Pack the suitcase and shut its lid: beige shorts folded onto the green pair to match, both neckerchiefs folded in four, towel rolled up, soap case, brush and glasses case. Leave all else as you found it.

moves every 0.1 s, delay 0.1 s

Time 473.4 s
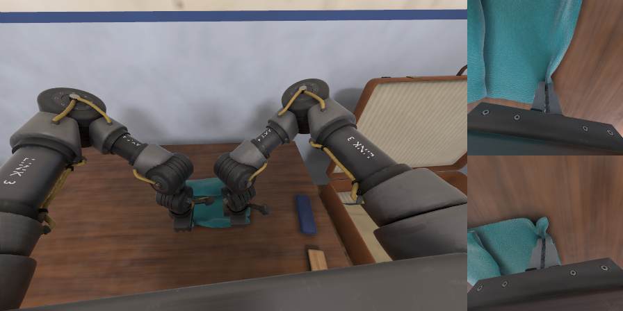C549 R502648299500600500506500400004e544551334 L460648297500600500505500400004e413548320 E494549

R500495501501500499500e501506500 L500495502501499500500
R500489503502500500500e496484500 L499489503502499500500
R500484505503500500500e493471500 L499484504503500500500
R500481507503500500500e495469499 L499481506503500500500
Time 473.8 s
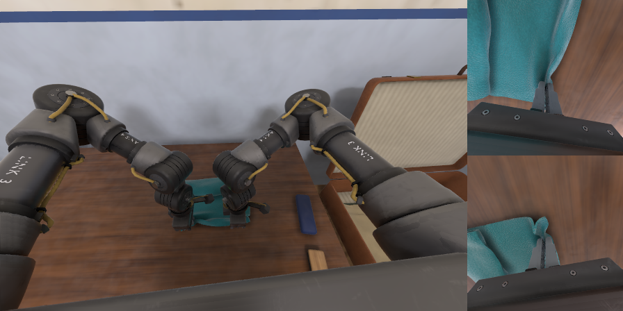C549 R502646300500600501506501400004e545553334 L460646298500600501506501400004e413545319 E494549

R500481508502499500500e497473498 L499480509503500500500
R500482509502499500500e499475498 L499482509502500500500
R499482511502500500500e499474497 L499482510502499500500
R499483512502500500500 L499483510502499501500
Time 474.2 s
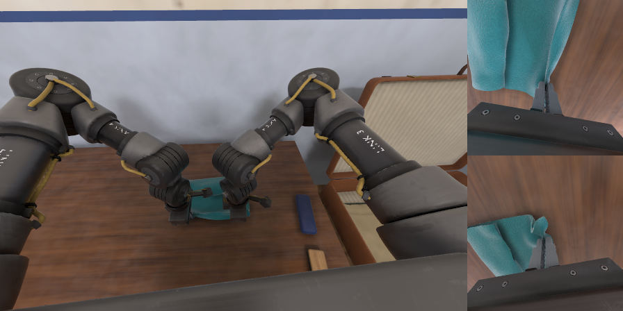C549 R502638303500600505506505400004e544542334 L460638301500600505505505400004e412538319 E494549

R500484512 L499484511
R500483513501499500500 L500483513
R500484514 L500484514500499500500e494482495
R499485516500499500500 L499486514
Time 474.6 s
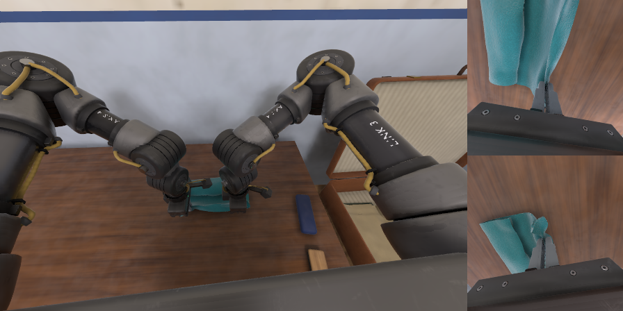C549 R502631308499600507506507400004e547534333 L459631306499600507506507400004e410531317 E494549

R499487516 L499487515
R499489517499499500500 L499489516500499500500
R499491517498499500500 L499491516499499500500
R499493518497499499500 L499493516497499500500
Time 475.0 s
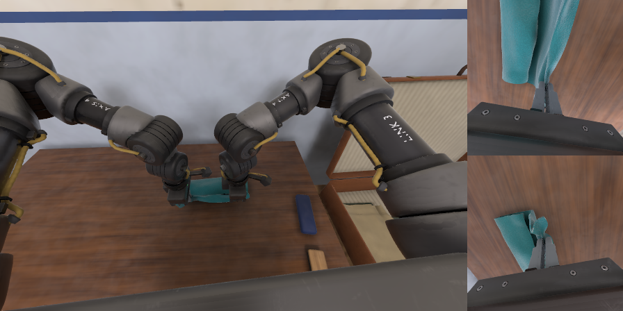C549 R501626315499600506508506400004e551530333 L459626312500600506507506400004e408526315 E494549

R499493518496499499500 L499493516495499500500
R498494519495498499500 L498493517495498499500
R498495519495498500500 L498495517495498499500
R499496519495499500500 L499497518495499500500
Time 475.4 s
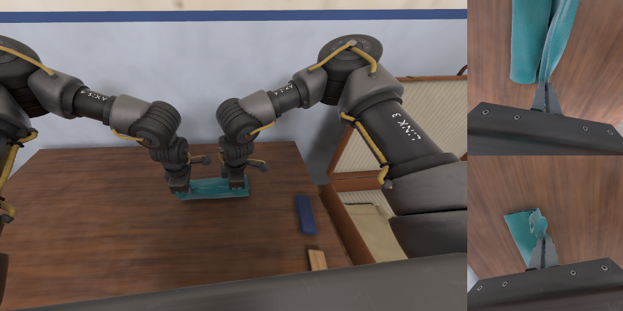C549 R501623322500600500509500400004e554529334 L458623318500600501509501400004e405524314 E494549

R499498519495499500500 L499498517494499500500
R499500519494499499500 L499500517494498500500
R498502518493498499500 L498502517493498499500
R498504518492498499500 L498504516493499499500
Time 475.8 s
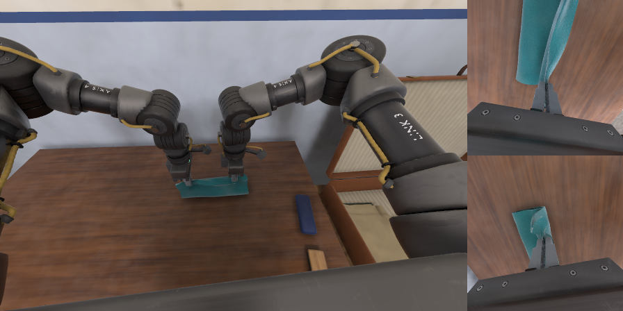C549 R500622330501600493511493401004e556529334 L458622325501600493511493401004e405525314 E494549

R499505518492499499500 L498505516492499499500
R499506518492499499500e488504499 L499506516492499500500e512504505
R499506517493499499500 L499506516492499500500
R499507517493499499500 L499507515493499499500
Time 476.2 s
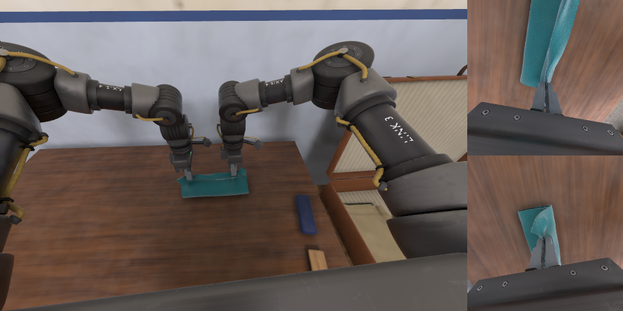C549 R499624337502598481512481403004e553532334 L457624332502598482512481402004e408528316 E494549

R499509516492499499500 L499509514492499499500
R499512515492499499500 L499511514492499499500
R500514514492499499500 L499512513492499499500
R501515513492499498500 L500514511492499499500
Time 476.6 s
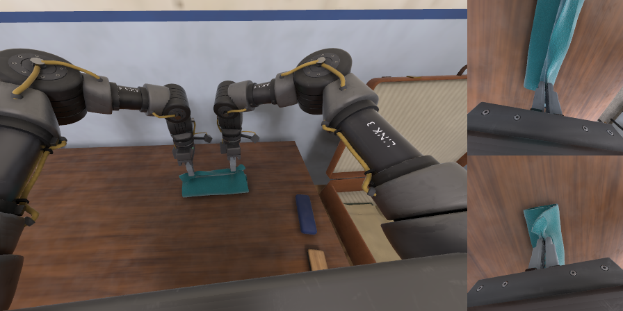C549 R499628344504596471513471405004e545535333 L457628338504596471513471405004e415532318 E494549

R500514511492499498500 L500515509492499500500
R500515509493499499500 L499516508492499500500
R500517508493499499500 L499517507493499499500
R500517506494499499500 L500517505494499499500
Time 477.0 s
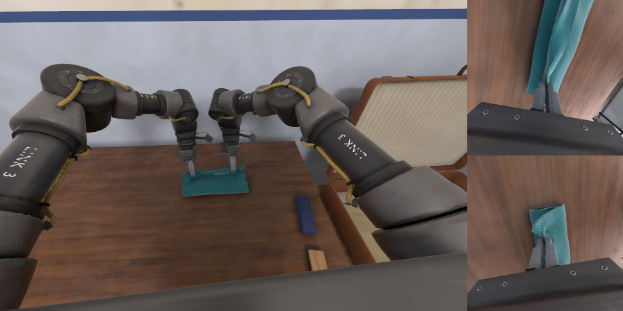C549 R499634348506592460513460409004e532543330 L457634342506592461514460409004e424539321 E494549

R499513503496499499500e479516492 L500513504495500500500
R500508501497500500500e493507497 L500509502496500500500
R501504499498500500500
R501501500
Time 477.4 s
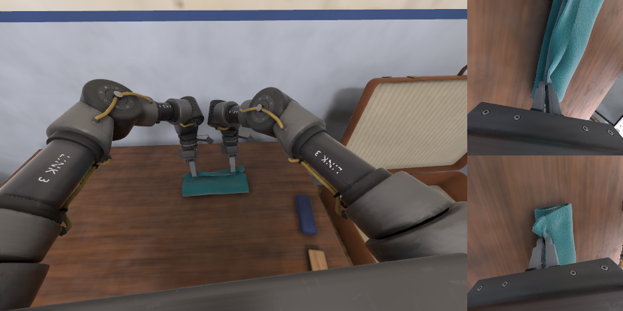C549 R499639350507589454514454413004e523550327 L457639344507588454514453413004e433546322 E494549

hold
hold
hold
hold
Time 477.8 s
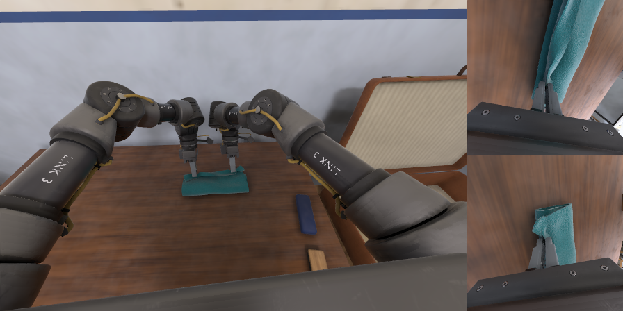C549 R498639350507588454514453413004e523551327 L457640344507588454514453413004e433546322 E494549

hold
L500499499
hold
hold
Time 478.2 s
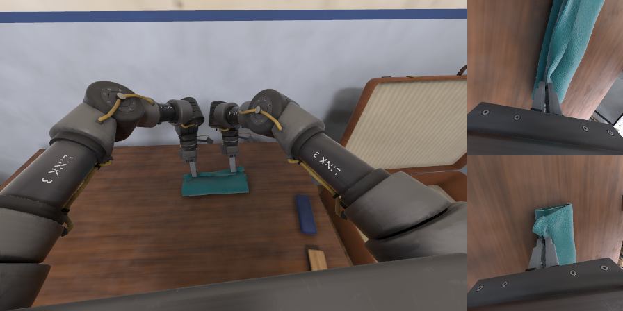C549 R498639350507588454514453413004e523551327 L457639344507588454514453413004e433546322 E494549

hold
R500501502501500501500 L500501501501499499500
R500502505502501503500 L499501504503499497500
R500503508503502505500 L499502507505498495500
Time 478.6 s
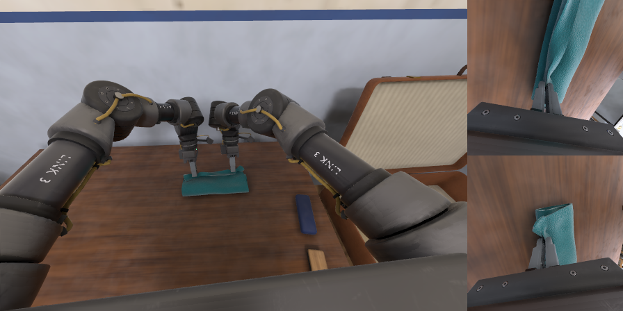C549 R498640351506589454514454412004e523551327 L457640344508589455514454412004e432546322 E494549

R499503509504503507500 L499503509506497494500
R499503510505503508500 L499503510507496494500
R500502510505504509500 L499502510507496494500
R500502508505503508500 L500502508506497494500
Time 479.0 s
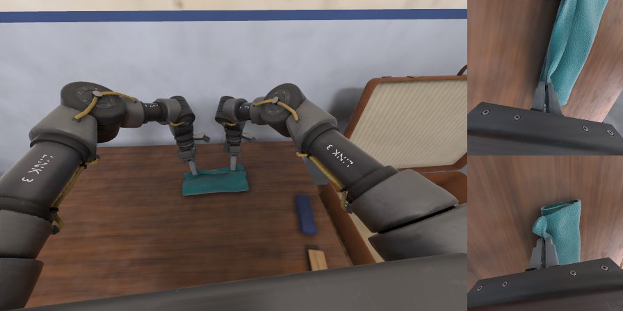C549 R498641354496591460515461409004e531550330 L456641348517592463514461409004e423546321 E494549

R500501506504502505500 L500502506505498496500
L500501504503499498500
L499500501
R500500500500500501500
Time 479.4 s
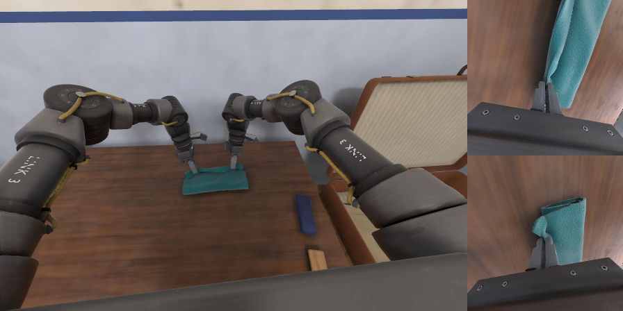C549 R498641357489592464515465407004e540550333 L456641350522592469515465407004e416547320 E494549

hold
hold
R500501502504500500510 L500501502504500501510
R500501504507500501515 L499501503507500501515
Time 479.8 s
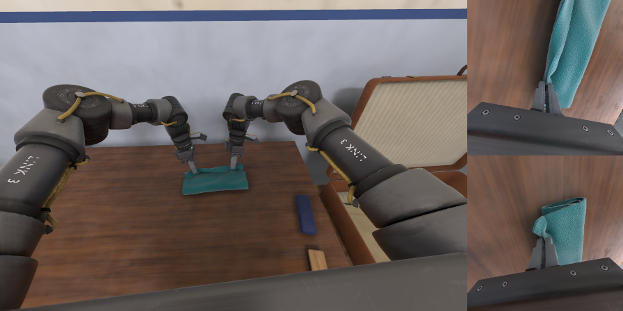C549 R498642357488592464515466407004e540550333 L456641350522593469515466407004e416547320 E494549

R500501505509500501500 L499501504509500501500
R500500505509500501518 L499501505509500501520
R498501505509500501500 L500501505509500501500
R499501506508500502506 L499501506509500501506
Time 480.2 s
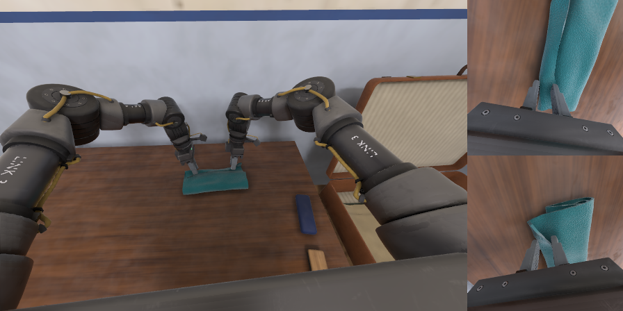C549 R498642359487596475515477404025e547548335 L456642352521596481515477404024e411546319 E494549

R499501506508500502500 L499501506509500501500
R499501507509500502500 L499501507509500501500
R499502507509500501500 L499502508509500502500
R499504509510501501500 L499504509509500502500
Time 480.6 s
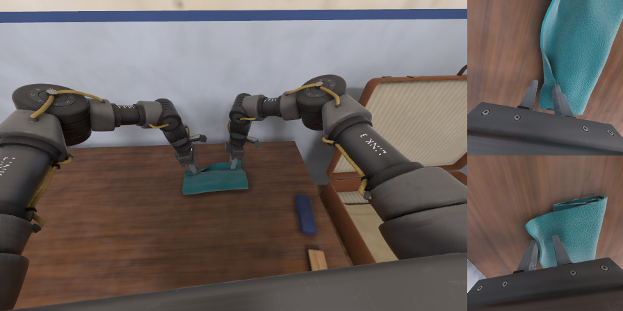C549 R497643361485598487516489402031e552548335 L455643355519598493515490402030e407545318 E494549

R498505513511500502500 L499505513511500501500e495499498
R498505517512500502503 L498505517512500501503
R498503519511500502500 L498503519511500501500
R497498517508500501507 L498499517508500501507
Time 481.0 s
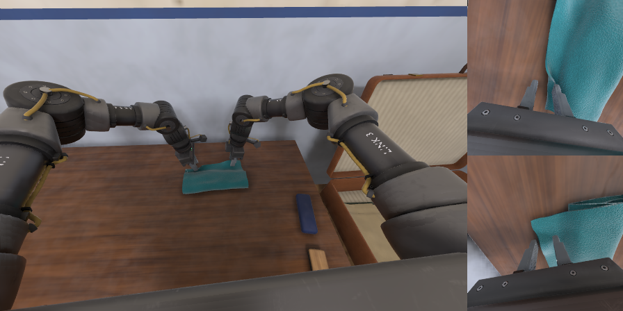C549 R497643367482598502516505401031e556547336 L455643360517598507515505401031e405544317 E494549

R499492512504500501500 L498493511504500501500
R499485507502500500506 L499485507502500501506
R500480503500500501500e502483500 L500480504500500500500
R500480500499500501509e504483500 L500479501500500498510
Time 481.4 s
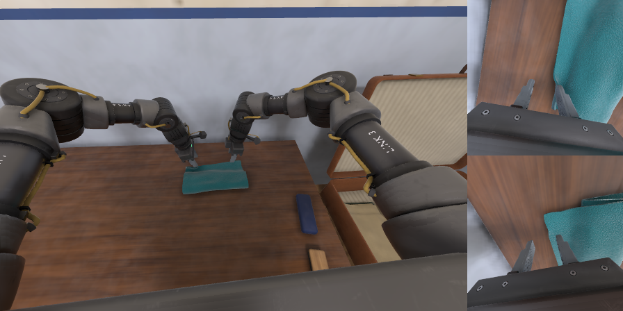C549 R496640371481598507516510402044e556546336 L454639365515598513515511402043e405542317 E494549

R502480497498500502500 L499480496499500497500
R503483491497500503510 L498483490498500496509
R505482489497500504500 L498482488498500495500
R507485486497499505508 L497485485498501495509
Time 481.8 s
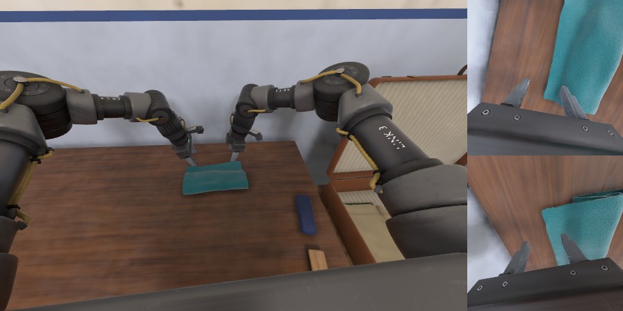C549 R497633369478597504515508401063e560541336 L454633363520597511516508402062e402538315 E494549

R508490485497499505500 L497489483498501495500
R507493485497500504505 L497493483499500495504
R505497485497500503500 L498497483499500496500
R505499484497500503504 L498499484498501496504
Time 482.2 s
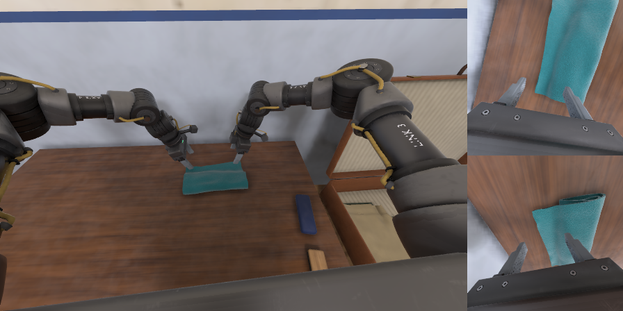C549 R500629364472596501515505401076e569539336 L452629356527596510516506401075e393537312 E494549

R505500483498501503500 L499500484498501496500
R506500482498501503504 L499500483499501496505
R505500481498501503500 L500500482499501497500
R504500481497501503504 L499500481499501497504e489500493
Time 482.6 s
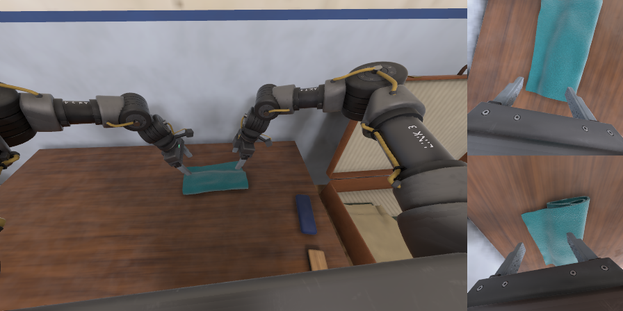C549 R502629357468595498514503401084e576540335 L452629349532595508514503401084e387538308 E494549

R504500480498500503500 L500501480498501497500
R504501480498500503500 L499501481498501497500
R504501483498500503500 L500501484499501497500
R503501487e509501498 L500501488
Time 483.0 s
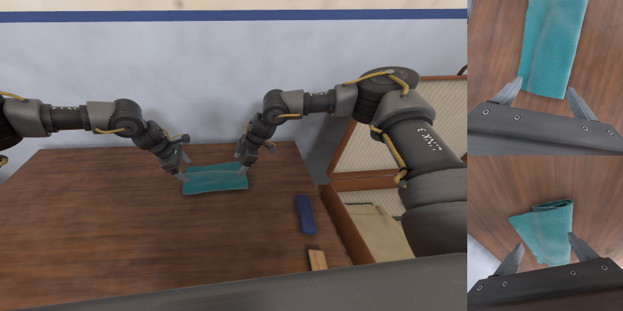C549 R503629349464593496514501401088e583542334 L452629342535593505513501401088e382538306 E494549

R501500493499500501500e504498499
R500500497499500500503 L500500498499500499503
hold
R500500500500500500500
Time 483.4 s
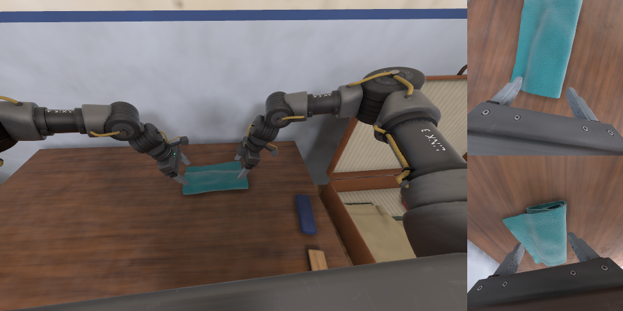C549 R504629346463593495513500401090e585542334 L452629340537593505513500401088e380539304 E494549

hold
hold
hold
R502502500500500503500 L499502499501500497500
R503503499499500507503 L497503498501500493500
